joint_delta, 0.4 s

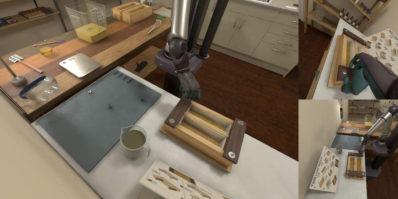R joints 13 8 41 129 52 26 -89, 338 240 109, 0 1 -100, 30 95 1, 20, tips 17 22 106, 17 71 107, 7 43 74, -10 40 66, -22 39 60. Torso joints 662. Base. Camera 848 344 625, -55 -35 -76, -59 81 5

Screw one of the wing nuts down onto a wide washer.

R502446490482472562554501t500500500i500500500m500500500r500500500l500500500
